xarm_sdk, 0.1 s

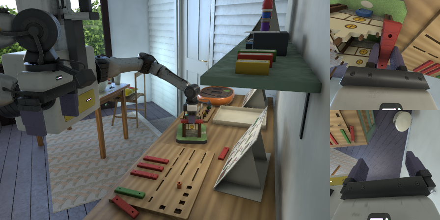R 312 -413 501, 0 0 -100, 0 -100 0, 94. L 430 552 129, 0 0 -100, 16 -99 0, 30. Base. Camera 664 -821 690, -26 91 -34, 96 27 -2
right.set_servo_cartesian([311.9, -413.4, 500.9, 180.0, 0.0, 0.0])
right.set_gripper_position(850)
left.set_servo_cartesian([429.8, 552.2, 129.3, 179.9, 0.1, 9.4])
left.set_gripper_position(274)
base.move(0.0, 0.0, 0.0)

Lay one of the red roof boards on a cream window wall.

right.set_servo_cartesian([311.9, -413.4, 501.0, 180.0, 0.0, 0.0])
left.set_servo_cartesian([429.6, 552.2, 129.3, 179.8, 0.2, 9.4])
left.set_gripper_position(349)
base.move(-0.1, 0.0, 0.0)
